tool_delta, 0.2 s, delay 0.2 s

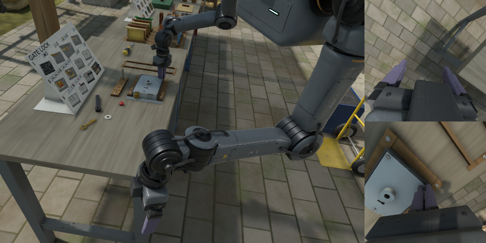R -45 712 1221, 0 100 0, 67 0 74, 8. L -39 582 341, -17 98 -5, -31 0 95, 94. Base. Camera 761, 6 64 76, 100 -10 0

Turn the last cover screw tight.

R500499500500500570492 L500500500 B500500500
